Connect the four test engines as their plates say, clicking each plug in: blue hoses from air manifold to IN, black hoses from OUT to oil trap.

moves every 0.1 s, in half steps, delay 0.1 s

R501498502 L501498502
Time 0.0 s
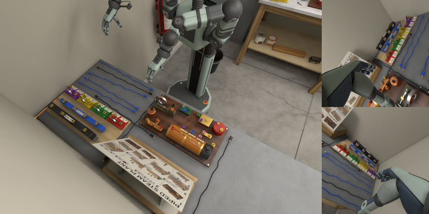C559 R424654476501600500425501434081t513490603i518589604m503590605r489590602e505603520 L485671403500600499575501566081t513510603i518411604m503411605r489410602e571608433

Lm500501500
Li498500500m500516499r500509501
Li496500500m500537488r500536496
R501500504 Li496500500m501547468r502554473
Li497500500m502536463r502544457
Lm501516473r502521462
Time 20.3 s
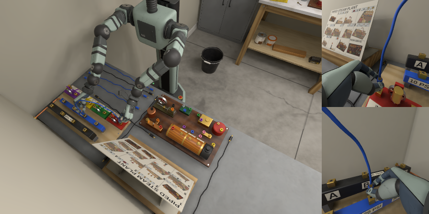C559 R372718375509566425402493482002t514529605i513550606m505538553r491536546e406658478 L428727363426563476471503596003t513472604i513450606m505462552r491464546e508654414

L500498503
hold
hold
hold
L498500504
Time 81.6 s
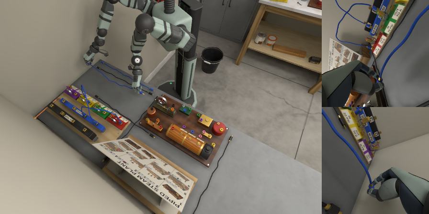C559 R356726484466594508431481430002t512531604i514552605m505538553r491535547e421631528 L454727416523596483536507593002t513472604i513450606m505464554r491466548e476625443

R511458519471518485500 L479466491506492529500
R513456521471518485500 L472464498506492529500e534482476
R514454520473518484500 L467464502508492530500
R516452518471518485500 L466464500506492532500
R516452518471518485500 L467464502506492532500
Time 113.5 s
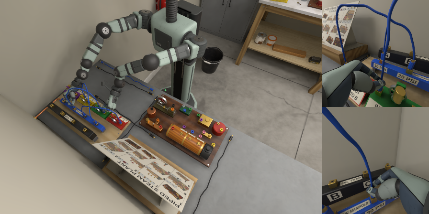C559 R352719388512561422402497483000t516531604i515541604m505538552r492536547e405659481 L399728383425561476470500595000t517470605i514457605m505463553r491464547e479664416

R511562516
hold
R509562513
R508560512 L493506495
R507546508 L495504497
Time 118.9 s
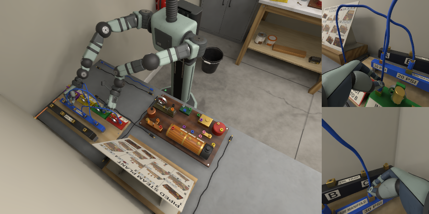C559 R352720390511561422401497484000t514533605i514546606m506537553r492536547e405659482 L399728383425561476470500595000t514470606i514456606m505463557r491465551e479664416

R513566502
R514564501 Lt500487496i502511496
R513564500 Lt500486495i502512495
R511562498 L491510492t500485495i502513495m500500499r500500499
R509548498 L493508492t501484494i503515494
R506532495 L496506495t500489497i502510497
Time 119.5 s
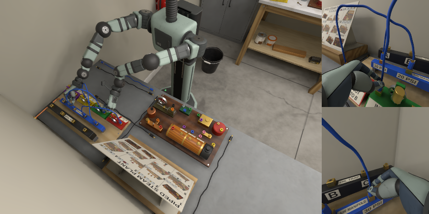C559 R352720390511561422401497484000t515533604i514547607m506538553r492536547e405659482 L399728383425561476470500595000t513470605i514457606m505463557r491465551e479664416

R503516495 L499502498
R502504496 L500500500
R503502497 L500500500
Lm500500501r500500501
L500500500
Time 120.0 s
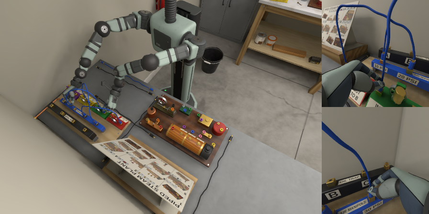C559 R352719389513564425402500483000t514533604i513547606m506538553r492536547e406656482 L400728383425562476470500595000t514471606i515457605m505463556r491465550e479662415

hold
Rt500519492i504477490r500501500 Lm500500501
Rt500511495i503486494m500500502r500500502 Lt499494498i500503499m500500502r500500501
Rt499497499i500500498m500499506r500498505 Lt499502498i499492500m500500504r500501503
Rt498489500i499510499m500500507r500498506 Lt499508499i498484501m500500504r500501504
Rt498488500i498511499 Lt499508499i498485499
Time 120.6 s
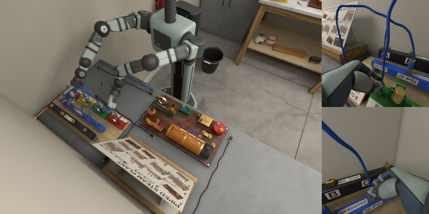C559 R351719389513565425402500483000t514531604i514548606m506537557r492534550e406656482 L399728383425562476470500595001t514472605i514454606m505463560r491466553e479662415

Rt498489500i498512499m500500504r500500504 Lt499508500
Rt499495500i499505500r500500503 Lt500503500i500497499
Rt500499500i500501500
hold
R503496503i500498500 L506498500
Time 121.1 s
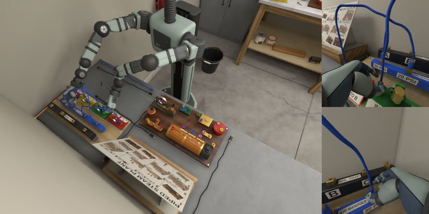C559 R352720389514565425402500482015t512520604i513559605m506537562r492534555e406656482 L399728383425562476470500595015t513480604i513442605m505463562r491466555e479662415

R502494506 L508496503
R505488512 L514488507
R507480520 L519480513
R509468529 L526472518
R515458532 L528468521
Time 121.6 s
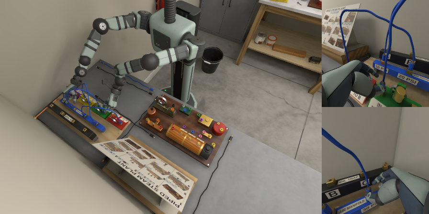C559 R352717392514565425402500483014t513521604i513558605m506537562r492534555e405652484 L402725385425562476470500595015t513480604i513442605m505463562r491466555e480659414

R523446530 L528468521
R534436524 L528468521
R540426519 L524472522
R546418513 L521474521e501476510
R550414512 L520474520e500466518
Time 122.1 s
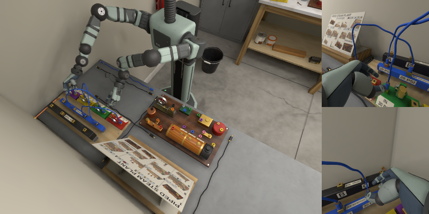C559 R359700399513565425402500483014t513521604i513558605m506537562r492534555e406637493 L408717390425562476469499595015t513480604i513442605m505463562r491466555e482652413

R550414512 L521474521e500464521
R550414512 L520474523e501464523
R550416512 L520476520e502466524
R546426511500500500500 L517478517e503472521
R538436507 L515482514e503476516
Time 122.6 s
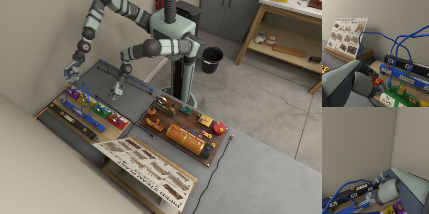C559 R372678402514565425402500483014t513521604i513558605m506537562r492534555e415620502 L413711396425562476470500595015t513480604i513442605m505463562r491466555e483642419

R526456506 L512488511e500484513
R518472503 L508492506e499490511
Le501494507
R504496499
hold
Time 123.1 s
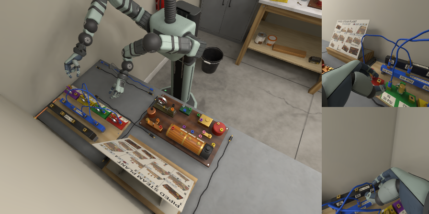C559 R377670403514565425402500483014t513521604i513558605m506537562r492534555e420615505 L415708398425562476469500595015t513480604i513442605m505463562r491466555e484637422

hold
R504498502 L504498502
hold
B497498495
B489492481
B478484463
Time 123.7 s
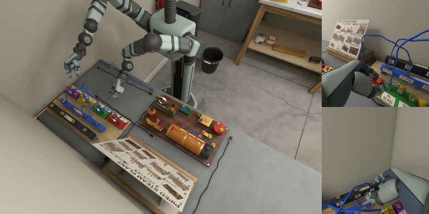C559 R377670403513565425401500483014t513521604i513558605m506537562r492534555e420615506 L414709398425562477470499595015t513480604i513442605m505463562r491466555e484637423

B468478449
B462475439
B461474436
B463476440
L502502490500500500500 B470480451
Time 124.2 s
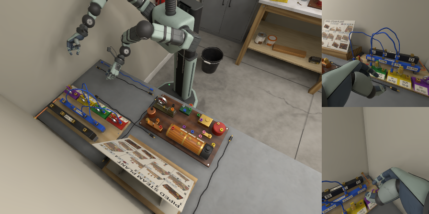C559 R365669453499564423400500502014t513521604i513558605m506537562r492534555e427614545 L401708441422562491489500599015t513480604i513442605m505463562r491466555e474636450

B479486465
B490493483
L501502492
hold
hold
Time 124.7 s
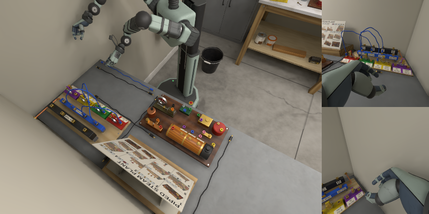C559 R363669480491564424401500513014t513521604i513558605m506537562r492534555e434615564 L397708464421562499499500600015t513480604i513442605m505463562r491466555e470637466

hold
hold
hold
hold
hold
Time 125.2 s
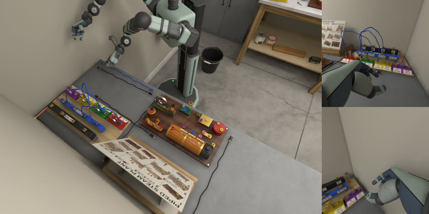C559 R363669480491564424401500513014t513521604i513558605m506537562r492534555e434615565 L397708464421562499499500600015t513480604i513442605m505463562r491466555e470637467

hold
hold
R504504502e497510497 L504504502e500510500
R504518502e497524497 L504518502e500524500
R503536500e496540495 L503536500e499540498
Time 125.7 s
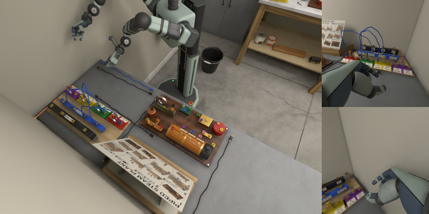C559 R362670479491565424401500513014t513521604i513558605m506537562r492534555e434615564 L397709463421562499499500600015t513480604i513442605m505463562r491466555e470637467

R502548499e495548497 L502548499e497548500
R502552499e493550495 L502552499e496552501
R504546499e496546495 L504546499e497548500
R506542500e496544495 L504542499e499546498
R506538500e497544497 L504540499e499544498
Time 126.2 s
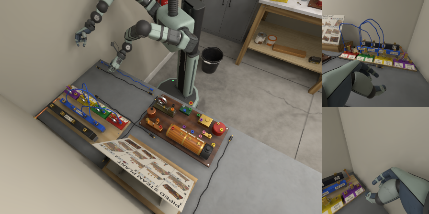C559 R362682479491565424401500513014t513521604i513558605m506537562r492534555e433626564 L397721463421562499499500600015t513480604i513442605m505463562r491466555e470649467

R504534499e497544497 L503536500e499542498
R502526499e500540497 L503528500e503536497
Re500524497 Le503520497
R504500499
hold
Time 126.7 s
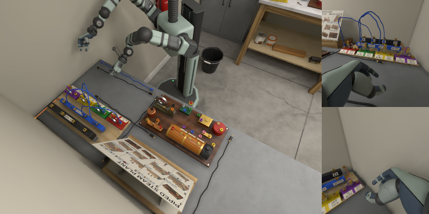C559 R362691479491565424401501513014t513521604i513558605m506537562r492534555e434636565 L397730463422562499499500600015t513480604i513442605m505463562r491466555e470658467

hold
hold
R503504503504498502500 L510498497499502496500
R504508505508496503500 L519496494498502491500
R508512509514492507500 L531492490497504487500e515476495
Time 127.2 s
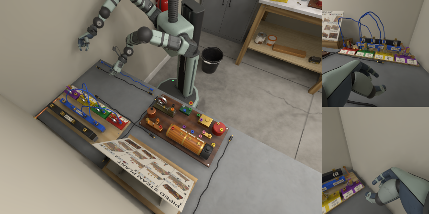C559 R362691479491565425401500512014t513521604i513558605m506537562r492534555e434636564 L398729463422563500500500600015t513480604i513442605m505463562r491466555e471657466

R510518512519488510500 L542490485493506480500e523462499
R510524518526486512500 L551488480491508474500e528458489
R510528518530484514500 L556488479490510469500
R509528516530482514500 L556488479491510468500
R510528515530482514500 L551488480491510468500e532466488
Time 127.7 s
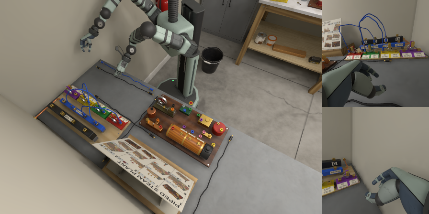C559 R364697484492578438401490500014t513521604i513558605m506537562r492534555e436634563 L409727459436577499507507600015t513480604i513442605m505463562r491466555e477648464

R510524515530484514500 L548490482491510468500e531464502
R510522515531484515500 L547490484490510467500e528470502
R509522513531482515500 L545490485491510468500e522478495
R509524513530482514500 L545494482491510468500
R509526513530484514500 L547496481491510468500
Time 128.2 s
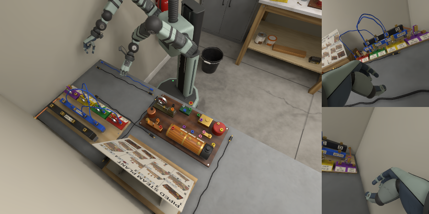C559 R366705488489592462404480479014t513521604i513558605m506537562r492534555e438633559 L422725454462592496519512597015t513480604i513442605m505463562r491466555e485639462

R510526515530484514500 L550500481490510467500
R511528516532484512500 L552502481490510467500
R510528518530482514500 L554504483491510468500
R510530518531482515500 L554506483490510469500e511488516
R511530516531482515500 L552508481490510469500e508488525
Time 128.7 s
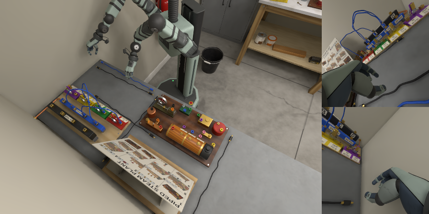C559 R368713493482597487412478458014t513521604i513558605m506537562r492534555e441632553 L436726449491599490532513594015t513480604i513442605m505463562r491466555e489636461

R511530516530484514500 L552506481491508468500
R511530516530484514500 L554506483491508468500
R511530516530484514500 L552508481490510467500
R511532519530482514500 L554508480490510467500
R510532518530482514500 L554508483490510469500
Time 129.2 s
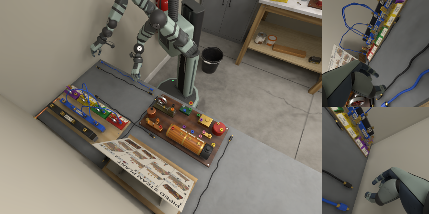C559 R370721499469595511423482439014t513521604i513558605m506537562r492534555e444633544 L451728443519596480544510589015t513480604i513442605m505463562r491466555e491633464

R511532519531484515500 L554508483491510468500
R511530516530484514500 L551510483491510468500
R511534516529484512500 L549514484491510471500
R509538513526486512500 L542520488491508474500
R506540510521488509500 L530528492493506480500
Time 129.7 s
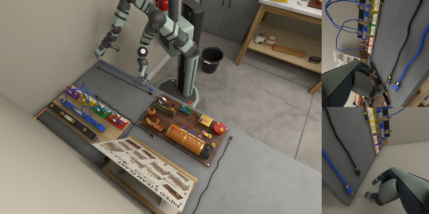C559 R372730504455584530436493424014t513521604i513558605m506537562r492534555e446636535 L465731438543585468554504584015t513480604i513442605m505463562r491466555e489634467

R505540506514492507500 L517532496495504485500
R504538502510496505500 L509534498497504490500
R503528500505498503500e484522487 L506528500499502493500
R501516502e483514502 L503518500
R504506502500498500500e488508505 L501506502500500500500
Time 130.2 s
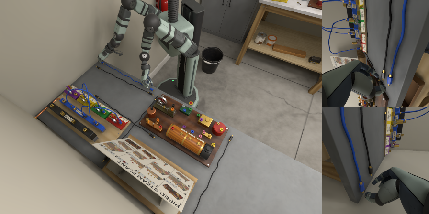C559 R372740505448577537441500419014t513521604i513558605m506537562r492534555e444642528 L470739436552577463558500581015t513480604i513442605m505463562r491466555e482641469

Re496504501 L503500503
hold
hold
hold
hold
R500498503 L500500500
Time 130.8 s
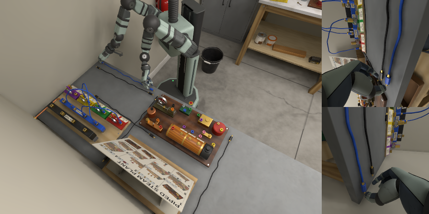C559 R373741506448577537442500418014t513521604i513558605m506537562r492534555e443643529 L470740436552577463558500581015t513480604i513442605m505463562r491466555e481642469

hold
L501500502
hold
hold
R503506500 L503506503
R501514502501500502500 L503516503
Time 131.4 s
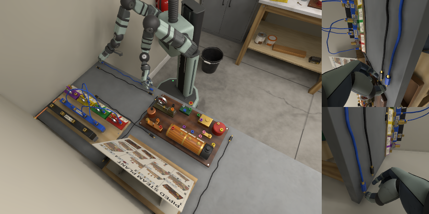C559 R372741506448577537442500418014t513521604i513558605m506537562r492534555e442643529 L470740436552577463558500582015t513480604i513442605m505463562r491466555e481642469

R500522500 L503524503
R500526500 L504526502
R501522502500498500500 L503520500
R503514500 L503514500
R504506502 L501506502
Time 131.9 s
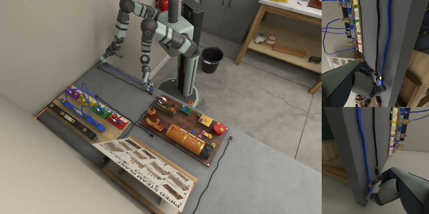C559 R372747506447576537443500418014t513521604i513558605m506537562r492534555e440647527 L470746437552577463558500581015t513480604i513442605m505463562r491466555e477647469

L501502502
Rt501504499i501496499
Rt501509498i501491498m500500498r500500497 Lt500499500i499501501
Rt501509498m500500497 Lt500497500i499500501
Rt501508498i501492498 L503502500t501494500i500503500
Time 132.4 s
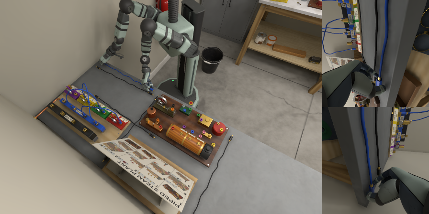C559 R372747506447576537443500418009t513524603i513554604m506537561r492534555e440647527 L470746437552577463558500582014t512479604i513442605m505463562r491466555e477648470

Rt501506499i501494499m500500497r500500498 Li501506500
Rr500500498 Lt501495500
Rt501506499i501493499m500500497r500500498 Lt501495500i501507500
Rr500500498 L503504500t500495500i501508499
Rt501508498i501492497m500500497r500500498 Lt500495500i501509499
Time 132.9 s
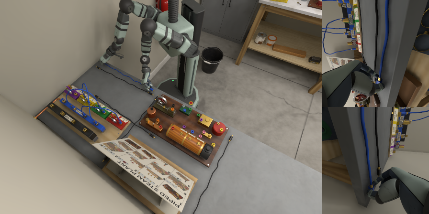C559 R372747506447576537443500418003t513528603i513550604m506537557r492534551e440647527 L470746436552577463558501582007t512473605i512445606m505463562r491466555e477648470

Rt501511497i502490496r500500498 Lt500495500i501509499
Rt501508497i502492497m500500498r500501498 Lt501496499i502509498
Ri501493498m500501498 Lt502486494i503517493m500500498r500500498
Rt501510497i501490497r500501499 L504504502502500499500t503478490i505526488m500500497
Rt501514495i502487494r500501499 Lt503476488i505528486r500500497
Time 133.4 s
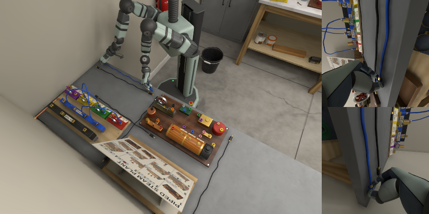C559 R372747506447576537443500418003t513528603i514550604m506537553r492535548e440647527 L470746436552577462558501582002t512470605i513448606m505463562r491466555e476648470

R502494499499502498500t501511497i502489496 L503498503m500500497
R502486499t502514495i503487494 L503490503503500503500r500500498
R503472497495502497500t501507498i501494498r500501499 L501476502502498506500t503477490m500500497r500500498
R506462498492502494500t501506498 L500462500503496510500t502484494i502521492r500500498
R506454495487504490500 L499454496505494515500t502490497i501514495m500500498r500500498
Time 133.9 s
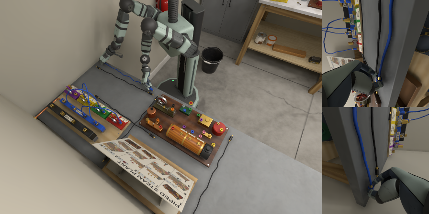C559 R372745506449578536442500419003t513528603i515550604m506538553r492536547e441645528 L469744436551578463557501582000t512469604i514449606m505463557r491466551e478645469

R505452493483506486500t501508498i500492498 L500454487506494519500m500500498r500499498e545458467
R499454490479508484500 L500456479507492526500t506489497m500500498r500499498
R497458487476510481500 L501458473508490530500t506487496m500500498r500499498
R498460486475510480500t501509498i501491497 L501460470509488532500i501512496m500499498
R498460486472510479500 L500460469510488533500
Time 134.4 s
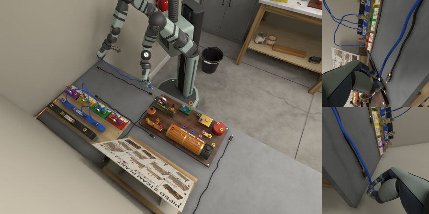C559 R373733503462589525436494423003t513528603i513550605m506538552r492537546e441637540 L468733433536589471551507586003t513471605i513450606m505463554r491465548e492634461

R500460484472510479500 L500460469509488532500t501486495r500499499
R503460482472512479500 L498456470509488532500
R506460479472512479500 L493454474509490532500
R508460475472510479500 L489452475510490533500
R511460472472510479500 L485450476509488535500
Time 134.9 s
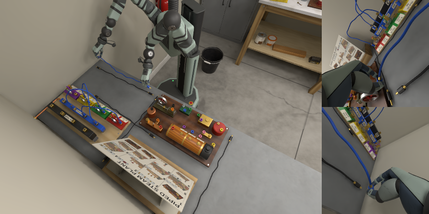C559 R373723497481598503427488433003t513529604i513550605m506538552r492537546e439634552 L466722425510598483538512592003t514471605i513449606m505462553r491464547e511627449

R515462471473510478500 L485450476507488533500
R515460469472510479500 L483448477509488532500e558506463
R517460467472510479500 L482446479510490533500e556518449
R520462465472510479500 L482446482509490532500e549518458
R523462462472510479500 L482444482509488532500e543514474
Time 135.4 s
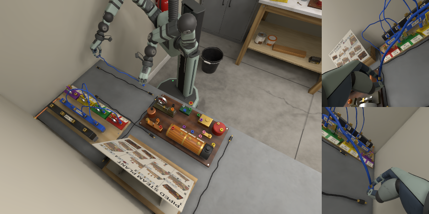C559 R377713488499598478419487443003t513529604i513550605m506538552r492537546e438633560 L460708419481598492525513596002t514471605i513449606m505462553r491464547e528627439

R527462461473510478500 L479440484507488533500e538518470
R529462460473510478500 L478436487507488533500e532520470
R532464457473510481500 L478436487509488532500t499487496e526512481
R533464456473510481500 L478438487509490532500
R531466460476510481500 L480444489508490530500
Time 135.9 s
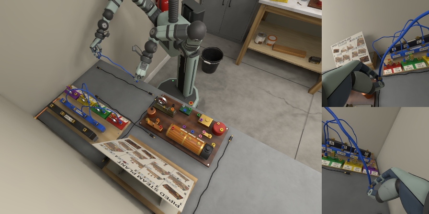C559 R384702475514587453411490455003t513529604i513550605m506538552r492537546e437634564 L454691414453588497511509599002t514471605i513449606m505462553r491464547e539631432

R527472467479508484500 L482450492507492526500e509510489
R517480477485506489500 L488464495506494519500e503512485
R511488485489504493500 L493478498503496510500e498512486
L497488500
R504498502499500498500 L500496503500500503500t503487496
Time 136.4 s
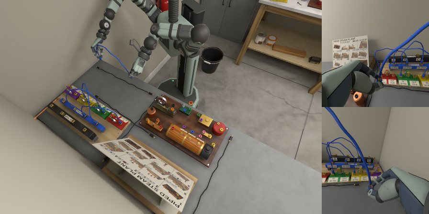C559 R390696466521576438408494462003t513529604i513550605m506538552r492537546e436634564 L449680412436577498502504600003t512471605i513449606m505462553r491464547e542634429

hold
L503498503500500500500
hold
L501500502
hold
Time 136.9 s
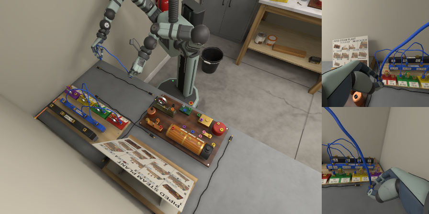C559 R391695466521575438408495462003t513529604i513550605m506538552r492537546e436634564 L448679412436577498502504600003t513471605i513449606m505462553r491464547e542634429

hold
hold
R501498502 L501498504
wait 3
B503501498
B512503493
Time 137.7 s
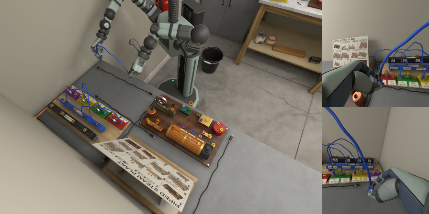C559 R390695466521575438408495462003t513529604i513550605m506538552r492537546e436634564 L448680412436577498502504600003t513471605i513449606m505462553r491464547e542634429

B524506486
B536509480
L492506494 B544511476
B549512473
B548512473
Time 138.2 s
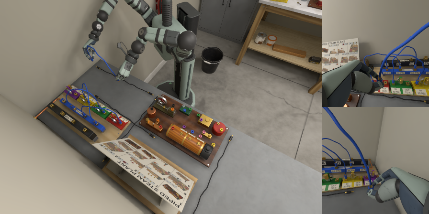C559 R374696463517575437405495469003t513529604i513550605m506538552r492537546e427635559 L428680405436577503509504600003t513471605i513449606m505462553r491464547e525634418

B544510475
B537509479
B526506485
B513503492
hold
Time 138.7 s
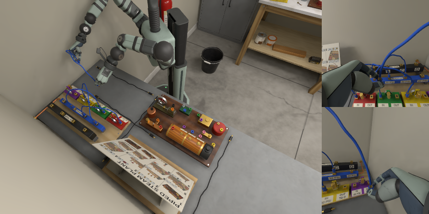C559 R353696461512575436403495476003t513529604i513550605m506538552r492537546e414634552 L403680399437577508517504599003t513471605i513449606m505462553r491464547e500634404

hold
hold
hold
hold
hold
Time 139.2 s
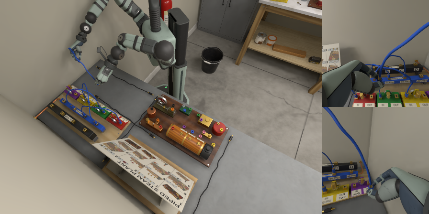C559 R354695462512575435403495476003t513529604i513550605m506538552r492537546e413634552 L404680400436577508517504599003t513471605i513449606m505462553r491464547e498634403

hold
hold
hold
R501500502 L501500502
L498498501
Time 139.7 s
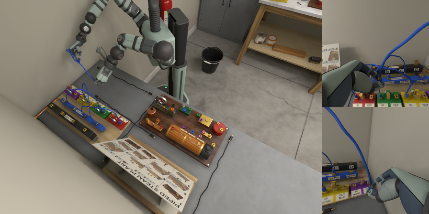C559 R354695462512575435403495476003t513529604i513550605m506538552r492537546e413634552 L403680400436577508517504599003t513471605i513449606m505462553r491464547e498634403

R502500499 L491490502
R505500496497500500500 L483480502501500502500
R506502492496502498500 L469464503502498506500
R507506489495502497500 L453452503502496506500
R507506484493502495500 L433448505502496506500
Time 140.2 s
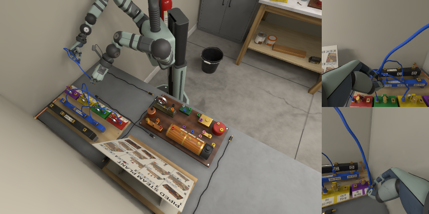C559 R354696460512574434403495477003t513529604i513550605m506538552r492537546e412635551 L398674400434575508516503599003t513471605i513449606m505462553r491464547e495633405

R507506484492502497500 L417450505502498509500
R507506484492502497500 L410466506502498509500t501486495i502514495
R510506484493502498500 L405480505504498507500t501483494i503516494
R510504484495502497500 L399490505504498507500t502481492i504519492
R508504485495502497500 L396496505502498506500t503478491i504521491
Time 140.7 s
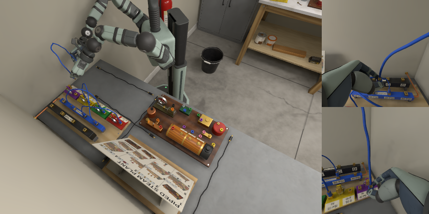C559 R356698455513569429402497479003t513529604i513550605m506538552r492537546e410637549 L374665401430571509513501599002t512470605i514449606m505462553r491464547e478630415

R507506486495502497500 L396500505501498507500t504477490i501523489
R507506486495502497500 L396500505501498507500t508477489i497525487
R507504486496502498500 L399502502504496507500t511476489i502525487
R508504485494502500500 L405508503504496507500i504524488
R505506485496502498500 L420520502
